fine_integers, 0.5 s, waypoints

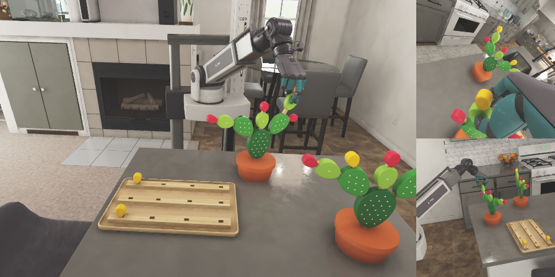R 635 189 264, 1 -2 -100, 98 19 0, 12, tips 16 34 122, 23 61 122, 7 61 122, -8 29 64, -17 31 57. Base. Camera 1416 -187 507, -89 12 -43, 13 99 2
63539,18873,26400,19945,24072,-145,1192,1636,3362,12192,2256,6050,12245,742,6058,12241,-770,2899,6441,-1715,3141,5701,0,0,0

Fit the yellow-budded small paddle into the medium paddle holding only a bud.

63535,18531,25427,19971,24115,-130,5,2091,6725,10488,2011,4207,11653,559,4510,11461,-794,2871,6366,-1594,3099,5757,-3,-10,1
